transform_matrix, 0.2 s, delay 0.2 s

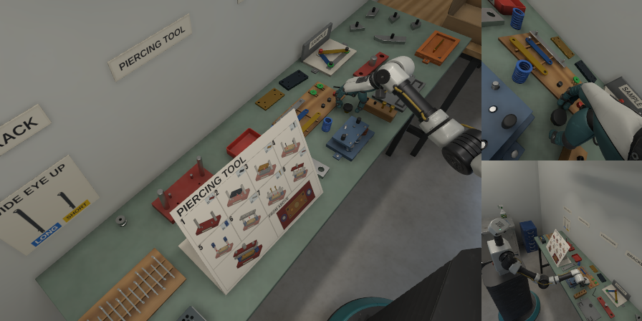R 594 -518 28, 0 0 -100, 99 11 0, 48, tips 15 15 124, 24 79 125, 6 78 125, -10 41 65, -22 39 58. Base. Camera 397 401 917, 35 -46 -82, -82 -58 -2
matrix: -0.107 0.994 -0.002 0.594 0.994 0.107 0.001 -0.518 0.002 -0.001 -1.000 0.028; gripper: 0.048; thumb: 0.015 0.015 0.124; index: 0.024 0.079 0.125; middle: 0.006 0.078 0.125; ring: -0.010 0.041 0.065; little: -0.022 0.039 0.058
base: 0.000 0.000 0.000

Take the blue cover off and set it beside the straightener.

matrix: -0.107 0.994 -0.002 0.594 0.994 0.107 0.001 -0.518 0.002 -0.002 -1.000 0.042; middle: 0.006 0.079 0.125; ring: -0.010 0.040 0.066; little: -0.022 0.040 0.059
